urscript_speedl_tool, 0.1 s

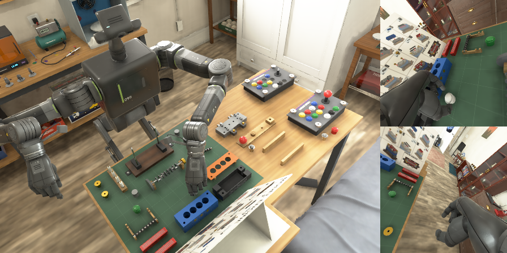R -505 742 497, 0 100 0, 38 0 -92, 19, tips 14 23 124, 15 71 126, 6 43 74, -10 41 66, -22 39 60. L -76 892 576, 0 100 0, 9 0 100, 22, tips 15 -21 124, 15 -73 125, 6 -43 74, -10 -40 66, -21 -39 59. Base. Camera 1735, -7 70 71, 99 10 0

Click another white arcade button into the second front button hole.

speedl(in_tool([0.000, 0.000, 0.000, 0.00, 0.00, 0.00]), a=5) # right
rq_move(205) # right
set_thumb([0.000, 0.000, 0.000]) # right
set_index([0.000, 0.000, 0.000]) # right
set_middle([0.000, 0.000, 0.000]) # right
set_ring([0.000, 0.000, 0.000]) # right
set_little([0.000, 0.000, 0.000]) # right
speedl(in_tool([-0.002, -0.001, 0.036, 0.00, 0.00, 0.00]), a=5) # left
rq_move(197) # left
set_thumb([0.000, 0.000, 0.000]) # left
set_index([0.000, 0.000, 0.000]) # left
set_middle([0.000, 0.000, 0.000]) # left
set_ring([0.000, 0.000, 0.000]) # left
set_little([0.000, 0.000, 0.000]) # left
set_base([0.000, 0.000, 0.00])
